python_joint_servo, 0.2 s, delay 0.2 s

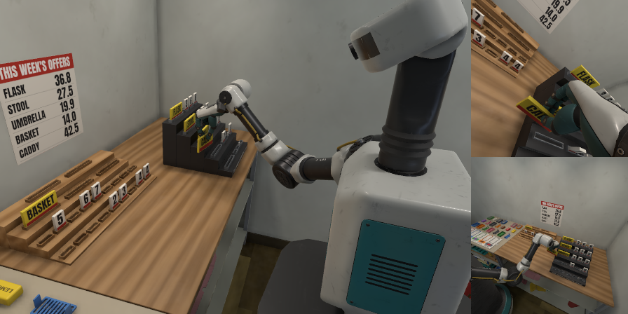R joints 49 38 88 35 -91 -8, 595 -474 181, 7 -10 -99, 100 7 7, 3, tips 16 36 124, 23 55 125, 7 54 126, -10 42 56, -22 42 51. Torso joints 267. Base. Camera 109 453 619, 32 -84 -44, -91 -40 9
arm.servo_j([0.860, 0.664, 1.539, 0.618, -1.584, -0.137])
arm.gripper.move(0.003)
arm.move_thumb(0.016, 0.036, 0.124)
arm.move_index(0.023, 0.055, 0.125)
arm.move_middle(0.007, 0.054, 0.126)
arm.move_ring(-0.010, 0.042, 0.056)
arm.move_little(-0.022, 0.042, 0.051)
torso.move(0.267)
base.move(0.000, 0.000, 0.000)

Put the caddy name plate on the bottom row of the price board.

arm.servo_j([0.656, 0.969, 1.447, 1.010, -1.339, -0.284])
arm.gripper.move(0.000)
arm.move_thumb(0.016, 0.048, 0.121)
arm.move_index(0.022, 0.049, 0.123)
arm.move_middle(0.006, 0.048, 0.123)
arm.move_ring(-0.011, 0.042, 0.056)
arm.move_little(-0.021, 0.041, 0.051)
